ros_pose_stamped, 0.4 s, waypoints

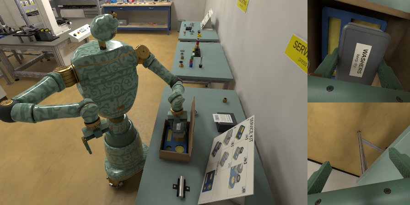R 425 -220 191, 22 0 -98, 0 100 0, 110. L 497 218 93, 15 2 -99, 70 71 12, 67. Base. Camera 1002 -275 853, -66 42 -62, 56 83 -4
right_pose: {position: {x: 0.4252, y: -0.2196, z: 0.1909}, orientation: {x: 0.001, y: 0.994, z: 0.001, w: 0.109}}
right_gripper: {position: 0.1100}
left_pose: {position: {x: 0.4974, y: 0.2181, z: 0.0928}, orientation: {x: 0.380, y: 0.922, z: 0.039, w: 0.066}}
left_gripper: {position: 0.0667}
base: {forward: 0.0000, left: 0.0000, turn_left: 0.000}

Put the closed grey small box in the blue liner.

right_pose: {position: {x: 0.4256, y: -0.2196, z: 0.1900}, orientation: {x: 0.001, y: 0.994, z: 0.001, w: 0.109}}
left_pose: {position: {x: 0.5057, y: 0.2197, z: 0.0708}, orientation: {x: 0.383, y: 0.921, z: 0.037, w: 0.069}}
left_gripper: {position: 0.0567}
base: {forward: 0.0001, left: -0.0001, turn_left: 0.000}
